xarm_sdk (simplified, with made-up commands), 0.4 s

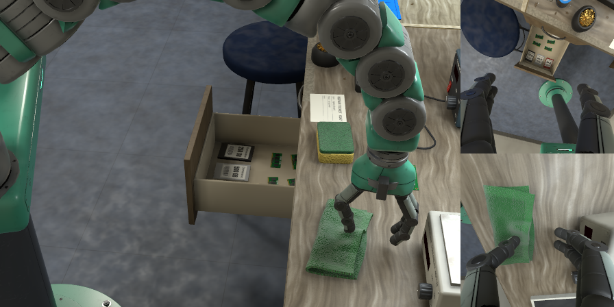R 698 -391 806, -1 1 -100, 93 -38 -1, 55, tips 0 -37 146, 12 35 147, -12 35 147. L 641 344 978, 0 0 -100, 2 -100 0, 126, tips 0 75 145, 12 -74 147, -12 -74 147. Camera 364 -1091 1553, 12 77 -62, 99 -16 -2
right.set_servo_cartesian([697.6, -391.2, 805.6, -179.2, 0.0, 67.8])
right.set_gripper_position(370)
right.move_thumb(0.0, -36.7, 146.0)
right.move_index(11.5, 35.4, 146.9)
right.move_middle(-11.5, 35.0, 147.4)
left.set_servo_cartesian([640.9, 343.7, 977.5, 180.0, 0.0, 1.4])
left.set_gripper_position(850)
left.move_thumb(0.0, 75.2, 145.4)
left.move_index(11.5, -74.1, 146.5)
left.move_middle(-11.5, -74.1, 146.5)

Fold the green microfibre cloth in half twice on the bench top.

right.set_servo_cartesian([682.3, -385.2, 820.3, -180.0, -0.2, 39.3])
right.set_gripper_position(473)
right.move_thumb(0.0, -44.4, 146.0)
right.move_index(11.5, 42.4, 146.8)
right.move_middle(-11.5, 42.5, 147.3)
left.set_servo_cartesian([640.9, 343.7, 977.6, 180.0, 0.0, 1.4])
